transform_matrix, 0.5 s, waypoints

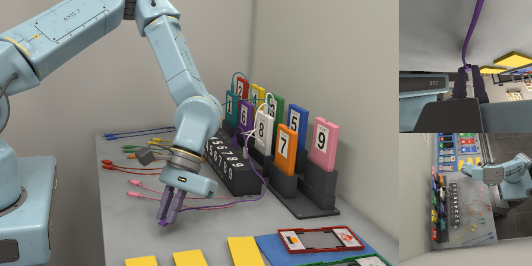R 385 -79 836, -41 -34 -85, 63 -77 0, 11. Base. Camera 254 -732 1212, 27 91 -31, 96 -27 3
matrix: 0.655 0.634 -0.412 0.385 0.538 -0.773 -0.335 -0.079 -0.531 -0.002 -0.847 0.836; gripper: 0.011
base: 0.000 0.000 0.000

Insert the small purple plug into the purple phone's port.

matrix: 0.835 0.514 -0.198 0.420 0.501 -0.858 -0.114 -0.020 -0.228 -0.004 -0.974 0.904; gripper: 0.000
